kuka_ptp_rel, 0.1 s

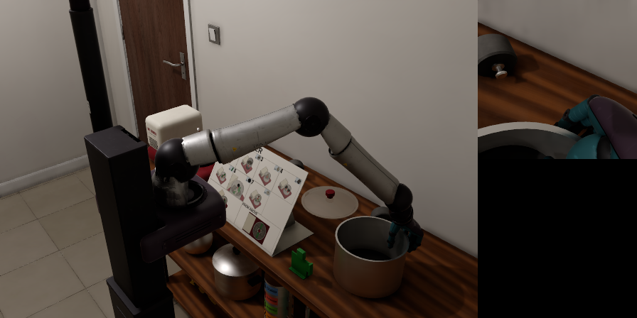R joints 34 73 -5 61 42 31 -53, 609 -319 83, -17 18 -97, 96 -20 -21, 13, tips 16 32 124, 21 61 125, 4 59 125, -13 56 122, -28 61 109. Torso joints 834. Base. Camera -458 -939 1054, 53 69 -50, 78 -62 -3

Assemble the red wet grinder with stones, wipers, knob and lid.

GRIP(5.8)
SET_thumb({thumb_x 0.4, thumb_y 1.2, thumb_z 0.0})
SET_index({index_x 0.0, index_y -1.2, index_z 0.0})
SET_middle({middle_x 0.0, middle_y -1.5, middle_z 0.1})
SET_ring({ring_x 0.0, ring_y -0.9, ring_z 0.0})
SET_little({little_x 0.0, little_y -1.6, little_z 0.0})
